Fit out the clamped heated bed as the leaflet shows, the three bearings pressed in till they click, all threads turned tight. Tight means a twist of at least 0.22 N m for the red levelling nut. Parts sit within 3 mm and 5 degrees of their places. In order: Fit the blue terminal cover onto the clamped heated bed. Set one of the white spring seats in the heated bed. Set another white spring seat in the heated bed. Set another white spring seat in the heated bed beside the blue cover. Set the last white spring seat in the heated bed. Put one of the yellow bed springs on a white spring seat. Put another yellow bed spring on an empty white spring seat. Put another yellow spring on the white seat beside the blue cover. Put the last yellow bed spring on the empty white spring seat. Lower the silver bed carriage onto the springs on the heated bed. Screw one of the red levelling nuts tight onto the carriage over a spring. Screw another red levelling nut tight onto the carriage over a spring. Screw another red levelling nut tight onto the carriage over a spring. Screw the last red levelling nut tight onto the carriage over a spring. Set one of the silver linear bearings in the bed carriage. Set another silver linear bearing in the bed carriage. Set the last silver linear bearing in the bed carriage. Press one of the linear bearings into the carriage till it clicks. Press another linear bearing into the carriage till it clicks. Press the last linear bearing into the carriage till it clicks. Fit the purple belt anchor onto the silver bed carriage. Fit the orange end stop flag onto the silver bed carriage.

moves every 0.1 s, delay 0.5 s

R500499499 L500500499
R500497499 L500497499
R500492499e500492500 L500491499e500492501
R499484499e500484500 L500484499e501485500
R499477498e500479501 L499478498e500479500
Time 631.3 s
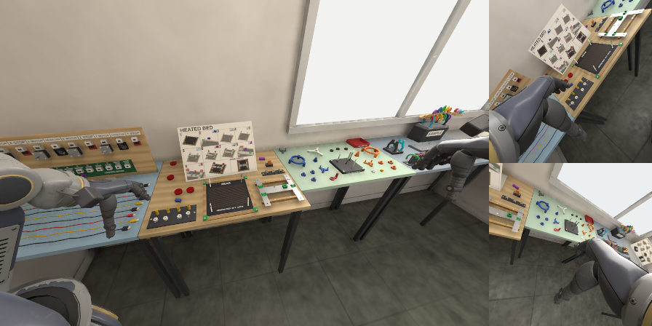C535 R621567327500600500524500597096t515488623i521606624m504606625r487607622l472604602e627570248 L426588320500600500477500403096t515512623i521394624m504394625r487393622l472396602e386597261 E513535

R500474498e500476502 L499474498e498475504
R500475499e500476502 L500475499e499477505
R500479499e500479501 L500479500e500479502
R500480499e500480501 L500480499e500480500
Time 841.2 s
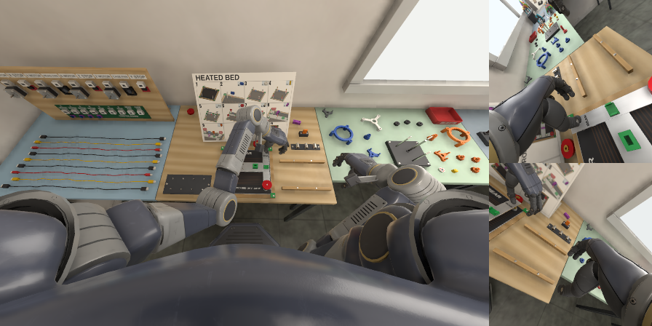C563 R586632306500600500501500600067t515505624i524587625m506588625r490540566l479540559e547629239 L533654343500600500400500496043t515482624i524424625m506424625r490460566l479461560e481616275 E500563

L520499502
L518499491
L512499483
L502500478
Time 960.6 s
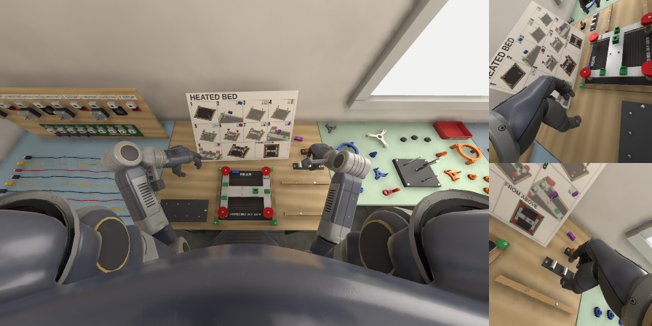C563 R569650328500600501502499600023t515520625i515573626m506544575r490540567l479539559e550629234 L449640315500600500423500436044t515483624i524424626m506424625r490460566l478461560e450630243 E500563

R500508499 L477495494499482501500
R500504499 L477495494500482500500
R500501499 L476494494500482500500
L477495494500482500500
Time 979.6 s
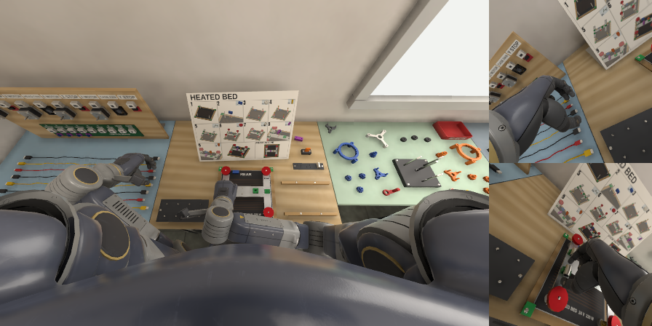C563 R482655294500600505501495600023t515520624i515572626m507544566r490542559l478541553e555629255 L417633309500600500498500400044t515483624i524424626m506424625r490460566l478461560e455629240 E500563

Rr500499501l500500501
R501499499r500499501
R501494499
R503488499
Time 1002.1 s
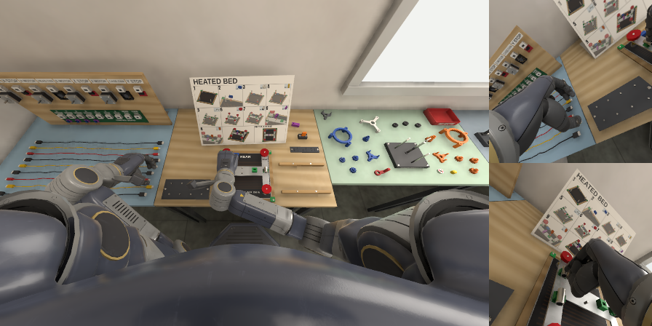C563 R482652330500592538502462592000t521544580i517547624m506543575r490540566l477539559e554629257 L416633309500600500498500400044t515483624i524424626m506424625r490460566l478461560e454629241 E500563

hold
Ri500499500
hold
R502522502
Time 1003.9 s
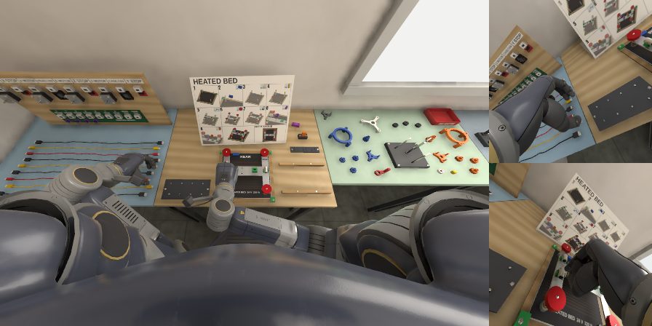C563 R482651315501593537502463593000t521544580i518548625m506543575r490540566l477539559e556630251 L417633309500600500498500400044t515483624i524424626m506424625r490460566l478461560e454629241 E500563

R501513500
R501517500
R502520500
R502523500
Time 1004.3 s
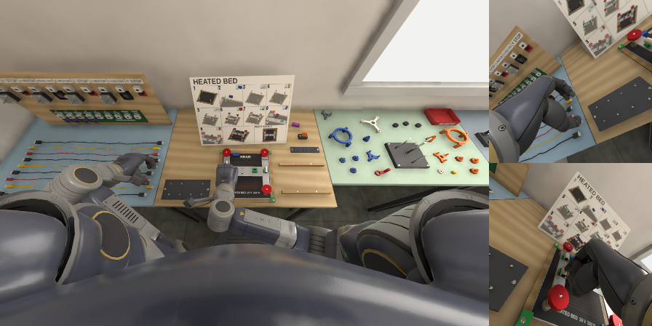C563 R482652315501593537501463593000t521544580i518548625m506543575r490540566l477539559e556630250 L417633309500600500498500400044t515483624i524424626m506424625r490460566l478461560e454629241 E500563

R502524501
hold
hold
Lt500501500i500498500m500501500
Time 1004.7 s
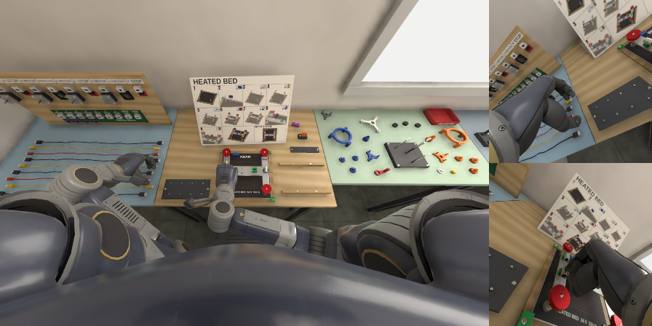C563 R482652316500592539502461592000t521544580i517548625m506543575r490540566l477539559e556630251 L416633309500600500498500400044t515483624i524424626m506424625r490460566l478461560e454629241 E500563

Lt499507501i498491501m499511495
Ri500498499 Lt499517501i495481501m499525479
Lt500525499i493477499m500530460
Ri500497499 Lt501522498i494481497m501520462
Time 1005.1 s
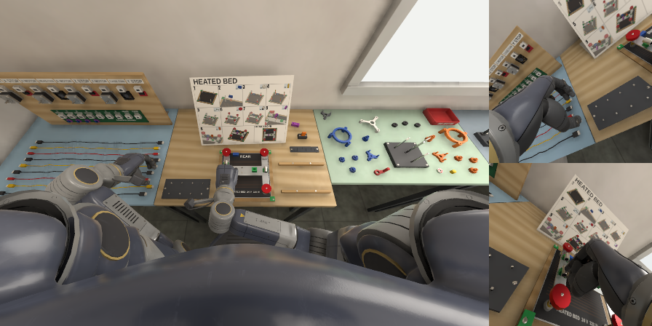C562 R482653316499592540502460592000t521544580i517549625m506543575r490540566l477539559e556630251 L416633309500600500498500400044t515483624i524424626m506424625r490460566l478461560e454629242 E500563

Li496489497m501507476
Lm501500488
Lm500500493
Lm500500496
R501516501 L504502504t500492501i500514502
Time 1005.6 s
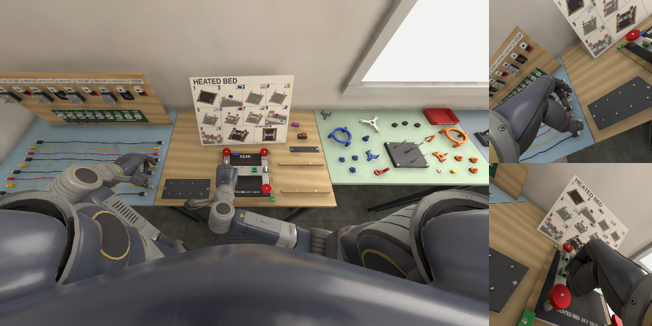C562 R482652316499591540502460591000t521544580i517549625m506543575r490540566l477539559e556630251 L416633309500600500498500400056t515499625i519405627m505450602r490460566l478461560e454629242 E500563

R501502501 L513503507t500489501i500517502
R507488501495500499500 L520504509t499487501i499515501
R518473500496500500500i501496499 L524503509t499488500i499511500
R531470497496500500500i500499500 L526503507t500488500i500511500
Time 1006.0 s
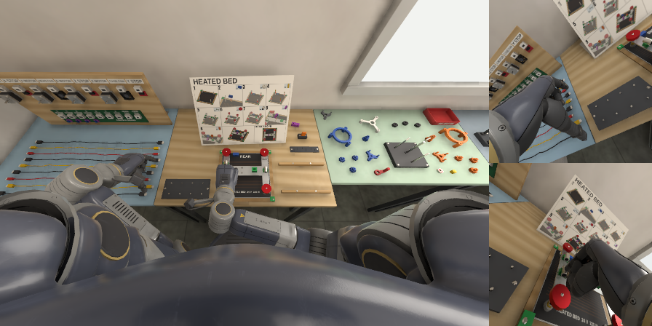C562 R482652316499592540502460592000t521544580i517549625m506543575r490540566l477539559e556630250 L416633309500600500498500400072t516512623i515394624m506456576r490460566l478461560e454629242 E500563

R544481494495500500500i500501500 L526503505t500488500i500511500
R551490495495500500500 L525503506t500488500i500511500
R553494496495500500500i500502501 L525504507t500490500i500505500
R553495496495500499500i500500501 L525505508t500501500
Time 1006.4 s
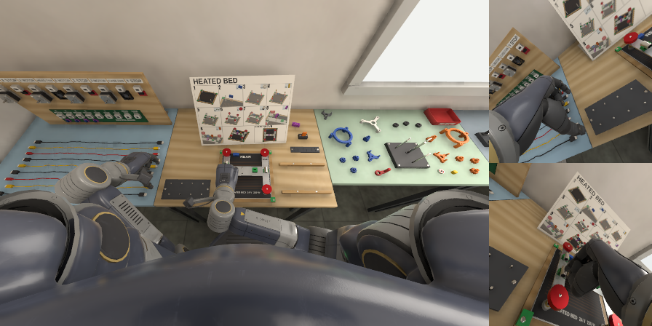C563 R483650315501593536502464593000t521544580i517547624m506543575r490540566l477539559e557630249 L422634310500600500498500400052t515501624i515411626m506456574r490460566l478461560e456629236 E500563

R553495496495500499500 L524505508t501491498i502514497m500500499r500500499l501500499
R552495496495500500500i499500500 L524504508t500498500i500502500m500500501r500499500l501500500
R552495496496500500500i500501500 L524504508t500496500m500500501
R552495496496500499500 L524505507r500500501
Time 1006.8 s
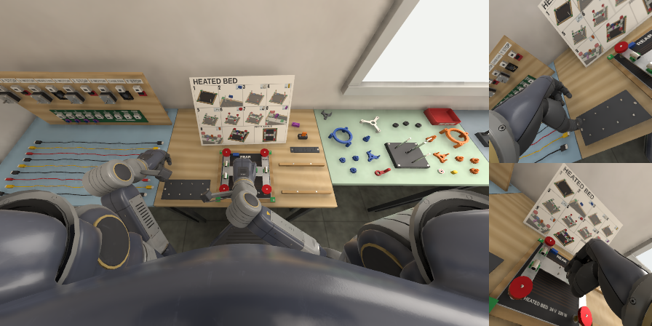C563 R500641313500596529502471596000t521544580i518546624m506543575r490540566l477539559e561628231 L432636314500600500498500400031t515486625i515424626m506457574r490460566l478461560e455628231 E500563

R553495495495500499500i500501500 L524504507
R552495495494500500500i500499500 L525504508
R552495496495501500500 L524504508
R552495496495500500500i500499500 L524505508
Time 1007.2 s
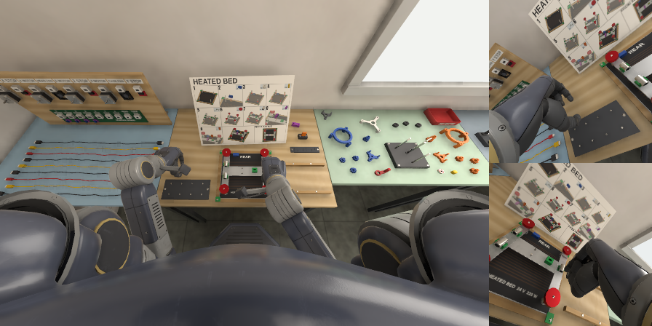C563 R521639311500598522501478598000t521544580i518546624m506543575r490540566l477539559e562621211 L442637317500600500498500400020t515480624i516433625m506457574r490460566l479461559e453627228 E500563

R552495496495500500500i500501500 L524504508
R552495496495500499500 L524504507
R552495496495500499500 L524505507
R546495496495500500500i500502501 L524505508
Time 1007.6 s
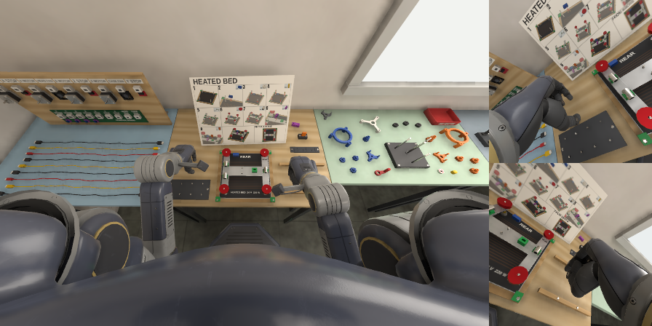C563 R547637309500599513501487599000t521544580i517548624m506543575r490540566l477539559e559617204 L454640321500600500498500400021t515479624i515428626m506457575r490460566l479461560e451628229 E500563

R537496497496500500500i500502501 L524505508
R524497498 L523505507
R510499498i499501500 L523506506
L519508505
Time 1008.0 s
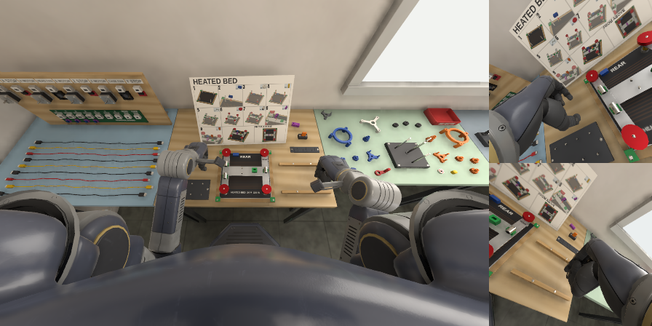C563 R570635306500600506502494600000t521544580i518546624m506543575r490540566l477539559e553622213 L465642324500600500498500400021t515479624i515428626m506457575r490460566l479461560e448628233 E500563

R499499498499500500500 L512509503
L506509501
R500500499i500502501 L501509500
L499506499
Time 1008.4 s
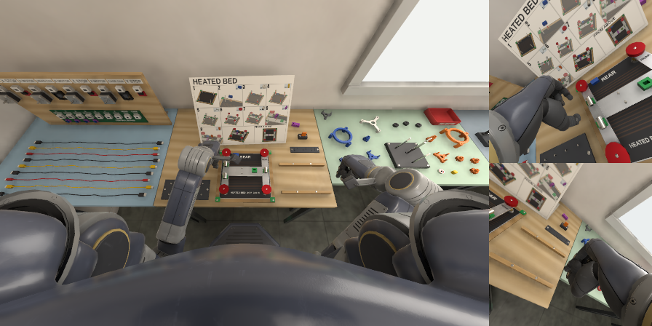C563 R586633305500600501501499600000t521544580i518547624m506543575r490540566l477539559e550629233 L475644328500600500498500400021t515479624i515428626m506457575r490460566l479461560e446629239 E500563

L499503498
hold
hold
hold
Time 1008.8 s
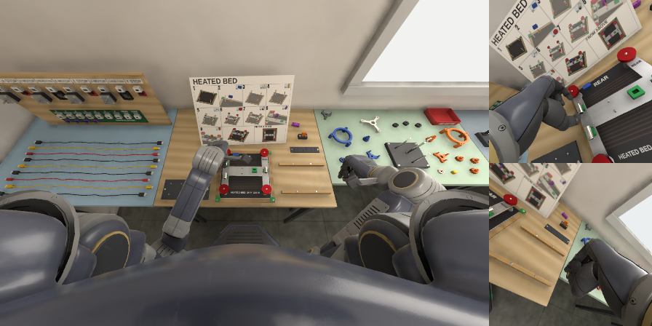C563 R587633305500600500501500600000t521544580i518545624m506543575r490540566l477539559e550629235 L482648330500600500498500400021t515479624i515428626m506457575r490460566l479461560e446630242 E500563

hold
L499505500
L499511499
L499512499
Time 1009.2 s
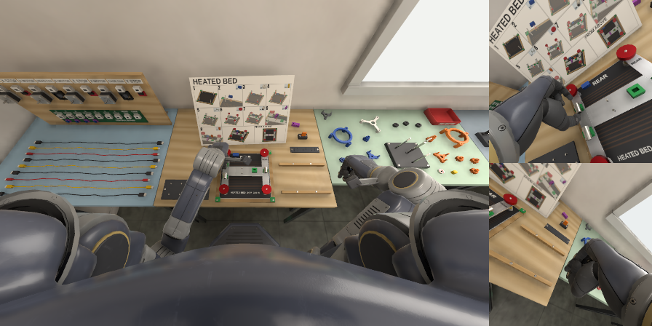C563 R587633305500600500501500600000t521544580i518547624m506543575r490540566l477539559e550629235 L482650330500600500498500400021t515479624i515428626m506457575r490460566l479461560e446630241 E500563

L500509499
hold
L500501499
hold
Lt500495500i500506500
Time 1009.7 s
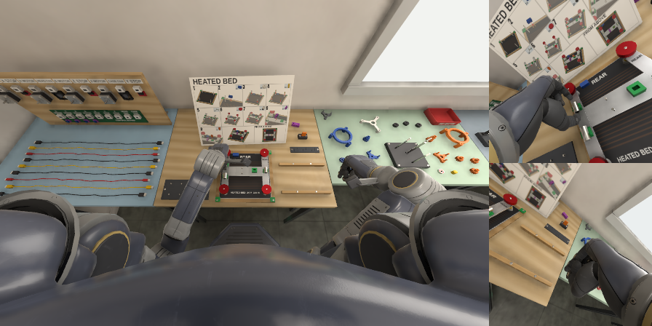C563 R587633305500600500501500600000t521544580i518547624m506543575r490540566l477539559e550629235 L482653330500600500498500400021t515479624i515428626m506457575r490460566l479461560e446629239 E500563

hold
Lt500495500i500507500
Lt500496500i500507500
Lt499496500i500507500
Lt500496500i500502499
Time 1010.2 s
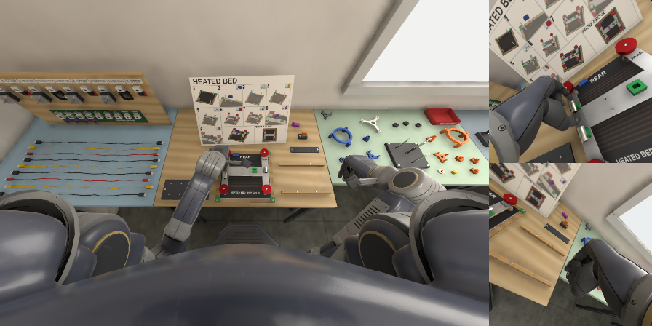C563 R587633305500600500501500600000t521544580i518547624m506543575r490540566l477539559e550629235 L482655330500600500498500400021t515479624i515428626m506457575r490460566l479461560e446629238 E500563

Lt500497499i501506498m500500499r500500499l500500499
Lt500496499i501507498m500500497r500500497l500500498
Ll500500497
Lm500500497r500500497
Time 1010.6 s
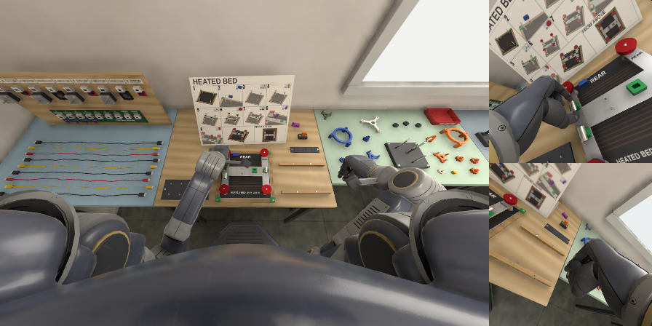C563 R587633305500600500501500600000t521544580i518547624m506543575r490540566l477539559e550629235 L482655330500600500498500400011t515473624i515436626m506457575r490460566l479461560e446629238 E500563

Lm500500497l500499498
hold
Lm500500498r500499498l500499498
L499499499
L499497499
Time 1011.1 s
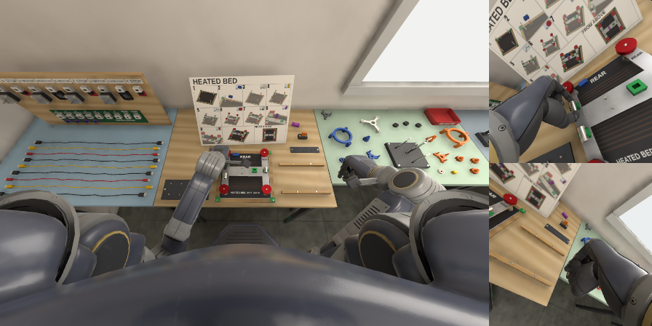C563 R587633305500600500501500600000t521544580i518547624m506543575r490540566l477539559e550629235 L482655330500600500498500400010t515472624i515437626m506456572r490460564l479461558e446629238 E500563

hold
L500497499
R499499499
hold
hold
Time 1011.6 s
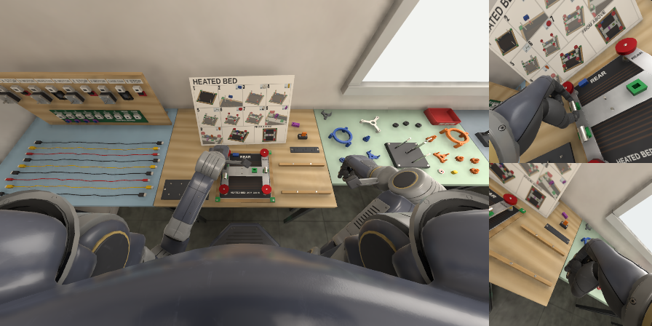C563 R587633304500600500501500600000t521544580i518547624m506543575r490540566l477539559e550629234 L482655330500600500498500400011t515472624i515437626m506456569r490459561l478460555e446629238 E500563

hold
Lt500498499i500503499
Lt500499500i500499500
Lt500501500i500498500
Lt500503500i500497500
Lt500504500i500496500
Lt500507500i500492500m500500501r500500501l500500501
Lt500503500m500500502r500500502l500500502
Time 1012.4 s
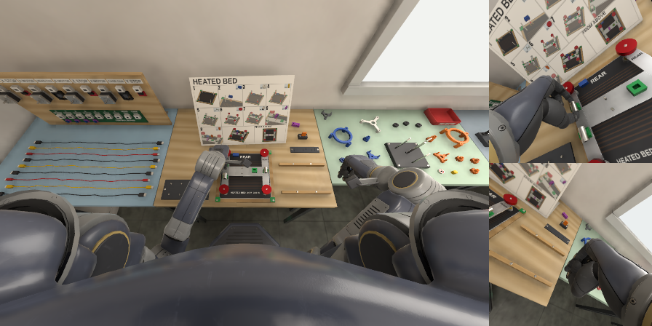C563 R587633305500600500501500600000t521544580i518547624m506543575r490540566l477539559e550629234 L482654330500600500498500400011t515473624i515437626m506456569r490459561l478460555e446629239 E500563

Li500497499r500500503
Lm500500502l500500502
Lm500500502r500500502
L499495497m500500502r500500502l500500502
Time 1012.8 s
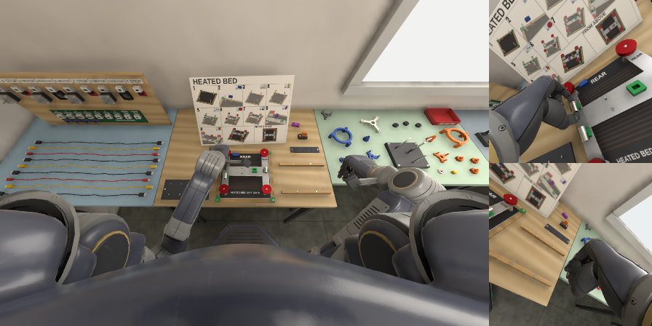C563 R587633305500600500501500600000t521544580i518547624m506543575r490540566l477539559e550629235 L482654330500600500498500400017t515476624i515432626m506456569r490459561l478460555e446629239 E500563

L499487495m500500502
L500485485m500500502r500500502l501500501
L500491471l501501501
L499500467
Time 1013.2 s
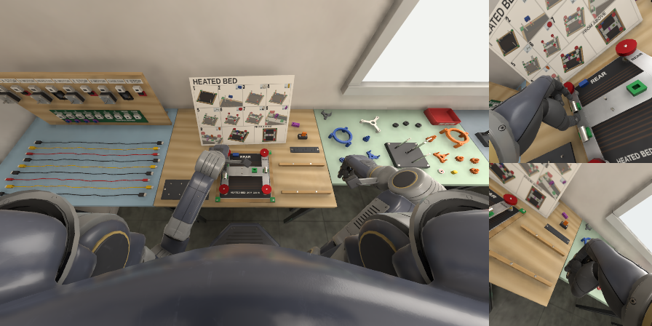C563 R587633305500600500501500600000t521544580i518547624m506543575r490540566l477539559e550629235 L482654330500600500498500400021t515478624i515428625m506456571r490459564l478460557e446629239 E500563

L499507474
L500512484
L500513494
L499509499
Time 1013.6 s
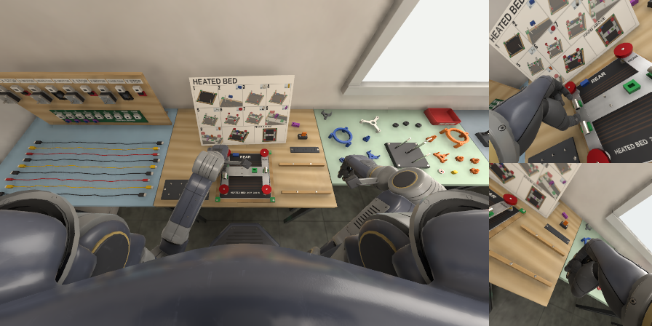C563 R587633305500600500501500600000t521544580i518547624m506543575r490540566l477539559e550629234 L482649325500600500498500400021t515478624i515428625m506456574r490459566l478460559e446629238 E500563

L499504500
hold
hold
Lt500495500i500504500
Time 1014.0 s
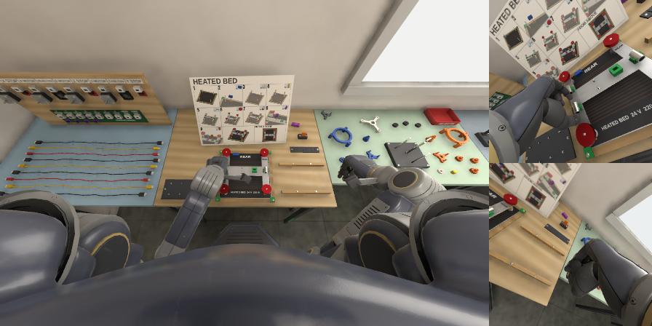C563 R587633305500600500501500600000t521544580i518547624m506543575r490540566l477539559e550629235 L481653316500600500498500400021t515478624i515428625m506456574r490459566l479461560e444626226 E500563

hold
Lt500495500i500504500
Lt500495500i500504500
Lt500496500i500504500
Lt500501500i500504500
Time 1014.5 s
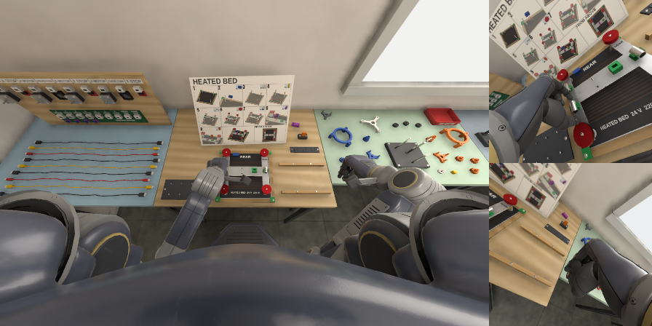C563 R587633305500600500501500600000t521544580i518547624m506543575r490540566l477539559e550629235 L481655316500600500498500400021t515478624i515428625m506456574r490459566l479461560e444626224 E500563

Lt500501500i500504500
Li500504500
L500500499t500495499i500502499m500500499r500500499
Lt500494499i500503499m500500497r500500497l500500498
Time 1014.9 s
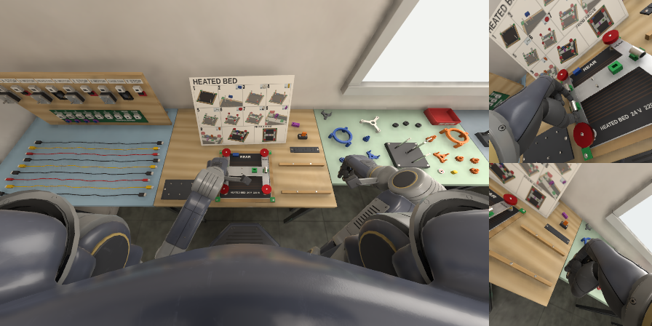C563 R587633305500600500501500600000t521544580i518547624m506543575r490540566l477539559e550629235 L481655316500600500498500400013t515473625i516432625m506456574r490459566l479461560e444626224 E500563

Lt500493499i500504499
Lm500500497r500500497l501500497
Lt501495499m500500497r500500497
Ll500499498
Lm500500498r500499498
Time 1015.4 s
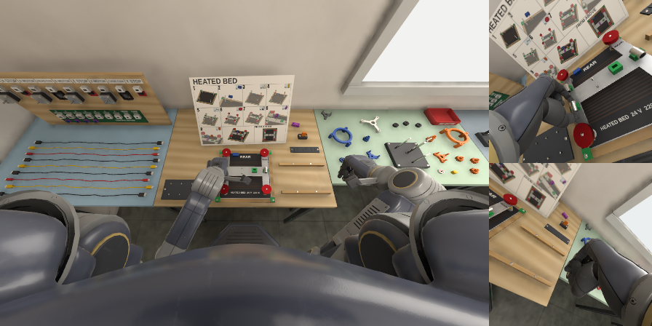C563 R587633305500600500501500600000t521544580i518547624m506543575r490540566l477539559e550629235 L481655316500600500498500400011t515472625i515436625m506456574r490459566l479461560e444626224 E500563

L499499499
L500497499
L500497500
hold
hold
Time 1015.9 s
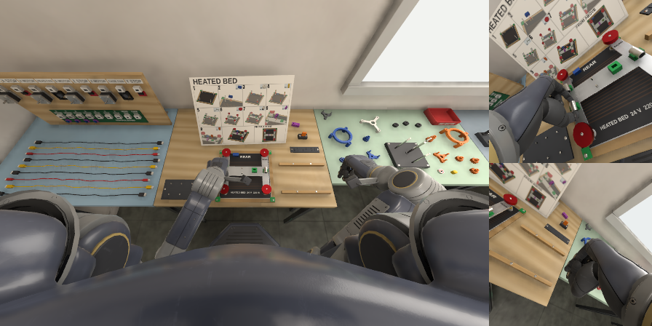C563 R587633305500600500501500600000t521544580i518547624m506543575r490540566l477539559e550629235 L481655316500600500498500400010t515471625i515436625m507456569r490459561l479460555e444626224 E500563

hold
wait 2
Lt500497499i500502499
Lt500499500i500499500
Lt500501500i500498500
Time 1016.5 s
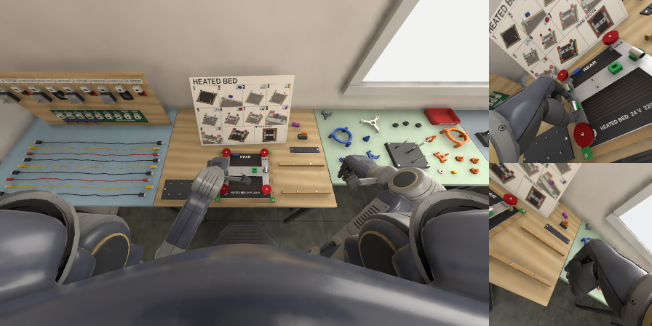C563 R587633305500600500501500600000t521544580i518547624m506543575r490540566l477539559e550629235 L481654316500600500498500400011t515472625i515436625m507456568r490459561l478460555e444626224 E500563

Lt500503500i500497500
Lt500504500i500496500
Lt500506500i500493500m500500502r500500501l500500501
Lt500504500i500495500m500501503r500501503l500500502
Lm500501503
Lm500500504r500501503l500500502
hold
L502495499t501499500r500500502
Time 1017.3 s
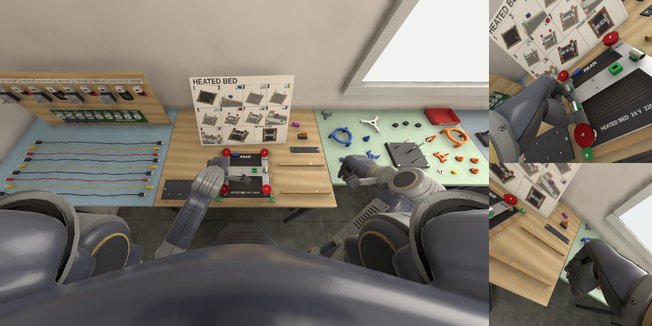C563 R587633305500600500501500600000t521544580i518547624m506543575r490540566l477539559e550629235 L481654316500600500498500400015t515475625i515433625m507456568r490459561l478460555e444626224 E500563

L507486500l501500501
L519485502
L535492505l500501501
L546498507l500501501
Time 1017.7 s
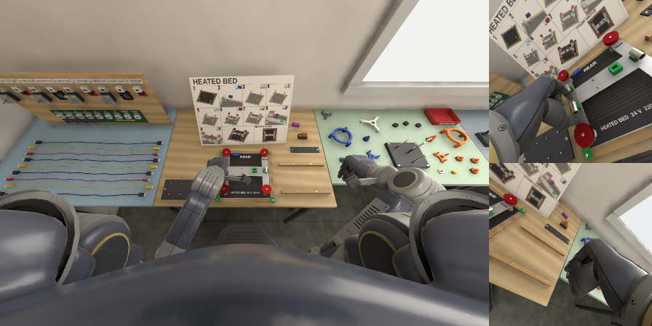C563 R587633305500600500501500600000t521544580i518547624m506543575r490540566l477539559e550629235 L481654316500600500498500400021t515479625i515428625m507457572r490460564l478460557e444626224 E500563

L550499508
L550499507500500499500
L549499506
L545502505
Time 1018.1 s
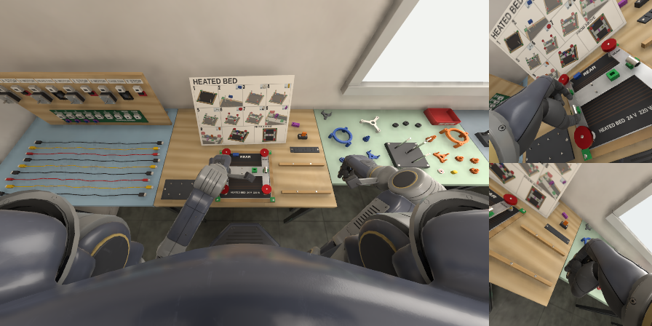C563 R587633305500600500501500600000t521544580i518547624m506543575r490540566l477539559e550629235 L486650317500600500498500400021t515478625i515428625m507457574r490460566l479460559e444628230 E500563

L537505505
L524509503
L510513501
L501511499
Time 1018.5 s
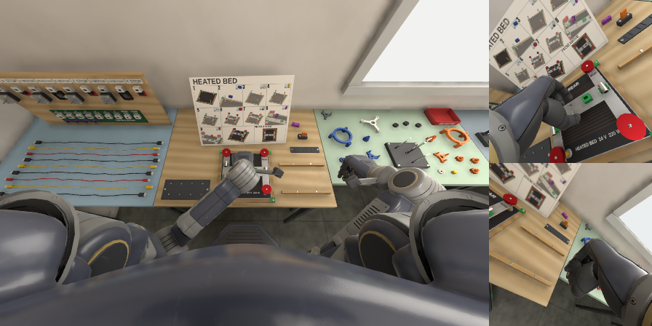C563 R587633305500600500501500600000t521544580i518547624m506543575r490540566l477539559e550629235 L507649320500600500499500400021t515478625i515428625m507457574r490460566l479461560e446630253 E500563

L499505499
hold
hold
L499499499t500494500i500505500
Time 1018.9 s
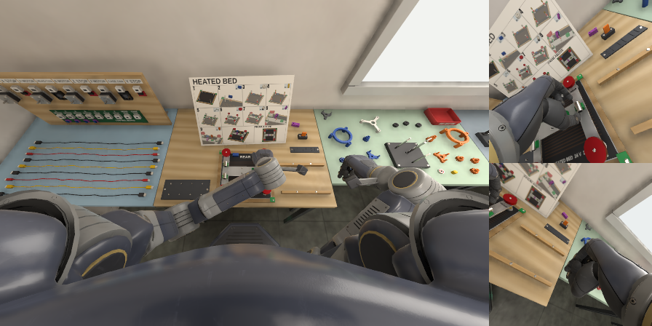C563 R587633305500600500501500600000t521544580i518547624m506543575r490540566l477539559e549629234 L523652322500600500499500400021t515478625i515428625m507457574r490460566l479461560e453627268 E500563

hold
Lt500494500i500505500
Lt500494500i500505500
Lt499500500i500505500
Li500505500
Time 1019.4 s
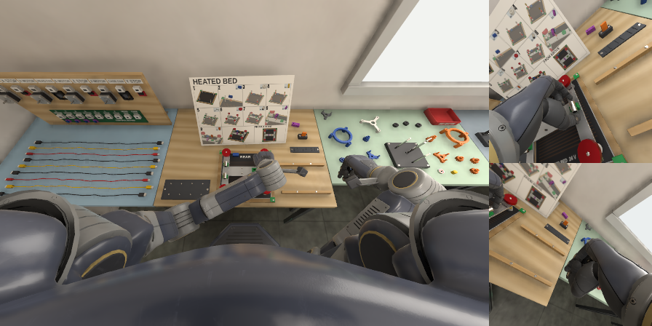C563 R587633305500600500501500600000t521544580i518547624m506543575r490540566l477539559e550629235 L524655322500600500499500400021t515478625i515428625m507457574r490460566l479461560e453627267 E500563

Lt500496499i500502500
Lt500491498i500504499m500500498r500500498l500500498
Lm500500497r500500497
Li500504498m500500497l501500497
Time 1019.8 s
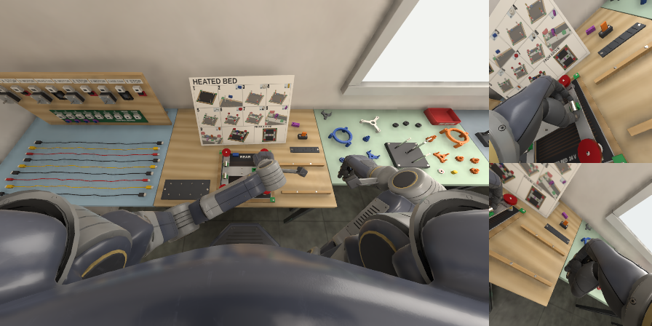C563 R587633305500600500501500600000t521544580i518547624m506543575r490540566l477539559e549629235 L524655322500600500498500400012t516472625i515434626m507457574r490460566l479461560e453627267 E500563

Li501505499m500500497r500500497
Lm500500497r500499498l500499498
hold
hold
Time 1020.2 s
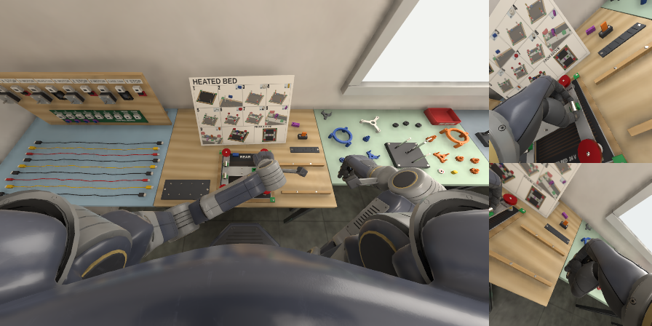C563 R587633305500600500501500600000t521544580i518547624m506543575r490540566l477539559e549629234 L524655322500600500498500400011t515472625i515436626m507457574r490460565l479461559e453627267 E500563

L499497500
hold
hold
hold
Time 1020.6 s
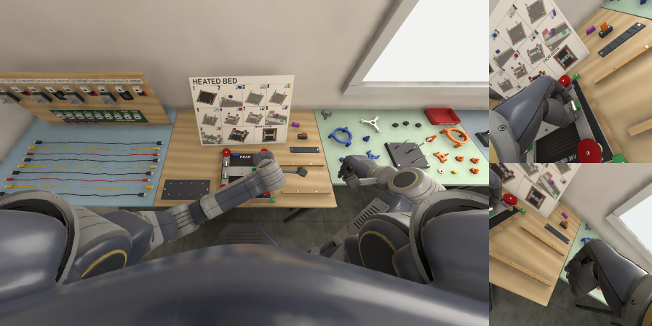C563 R587633305500600500501500600000t521544580i518547624m506543575r490540566l477539559e549629235 L524655322500600500498500400010t515471625i515436626m507456569r490459562l479460556e453627267 E500563

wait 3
Lt500496499i500502499
Lt500499500i500499500
Lt500501500i500498500
L500498499t500502500i500497500
Lt500503500i500496500
Lt500507500i500492500m500500502r500500501l500500501
Lt500505500i500494500r500500502l500500502
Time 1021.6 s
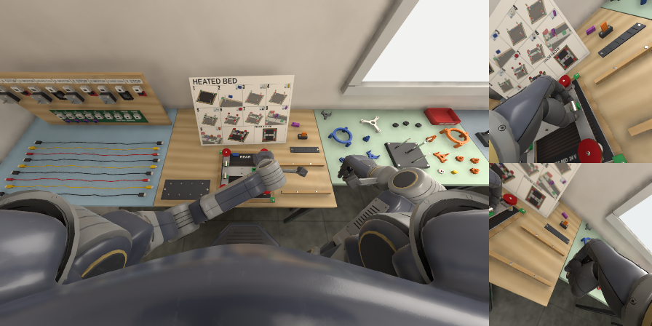C563 R587633305500600500501500600000t521544580i518547624m506543575r490540566l477539559e549629235 L524655322500600500498500400010t515472625i515436626m507456568r490459561l478460556e453627267 E500563

Lt500502499m499500504r500501503l501501503
Li500500499m499500504r500501503
Li500501500l500500502
Lr499500502l500500501
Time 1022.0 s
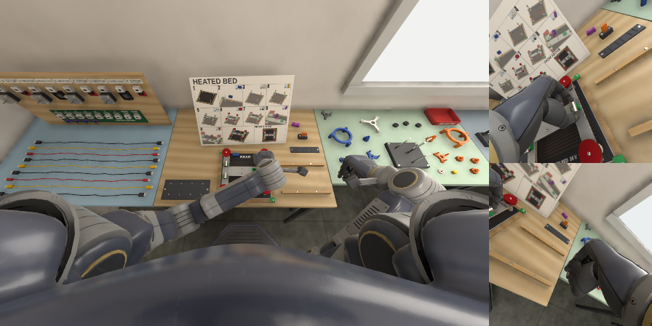C563 R587633305500600500501500600000t521544580i518547624m506543575r490540566l477539559e549629235 L524654322500600500499500400015t515475625i515433626m507456568r490459561l478460556e453627268 E500563

hold
hold
Ri500501500
Rt499501508i498509503
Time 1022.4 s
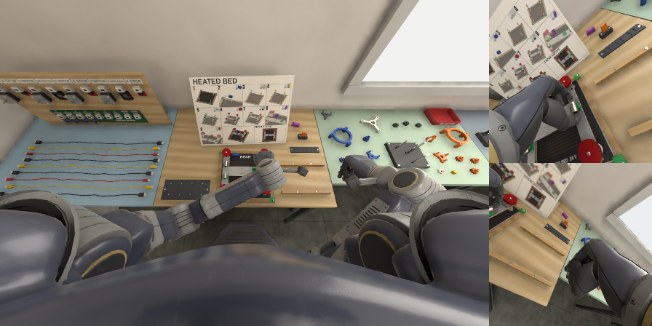C563 R587633305500600500501500600000t521544580i518547624m506543575r490540566l477539559e549629234 L524654322500600500498500400021t515478624i515427626m506457572r491460564l479461558e453627268 E500563

Rt498492529i497528505
Rt495468542i497546502l501500500
Rt495449533i499547498
Rt496455514i500534495l501500500
Rt499473500
Rt499489498
